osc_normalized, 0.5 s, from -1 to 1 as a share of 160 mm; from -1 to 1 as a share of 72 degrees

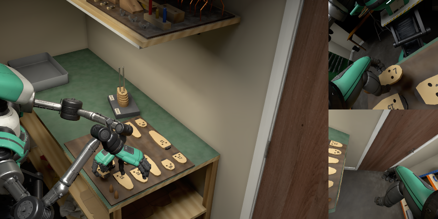R 524 -363 277, 1 0 -100, 98 -21 1, 61, tips 15 9 124, 21 85 126, 4 85 125, -12 86 122, -28 88 109. L 436 -112 71, 0 -1 -100, 93 37 -1, 41, tips 15 -17 125, 24 -74 125, 6 -71 125, -10 -41 57, -22 -41 52. Base. Camera 329 -1376 1248, 24 80 -56, 96 -27 3

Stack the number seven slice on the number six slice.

[0.000, 0.000, 0.000, 0.000, 0.000, 0.000, -0.29, 0.000, 0.000, 0.000, 0.000, 0.000, 0.000, 0.000, 0.000, 0.000, 0.000, 0.000, 0.000, 0.000, 0.000, 0.000, 0.113, 0.559, 0.237, 0.000, 0.003, 0.323, 0.46, 0.000, 0.000, 0.000, 0.000, 0.000, 0.000, 0.000, 0.000, 0.000, 0.003, -0.008, -0.008, 0.000, 0.000, 0.000, 0.000, 0.000, 0.000]
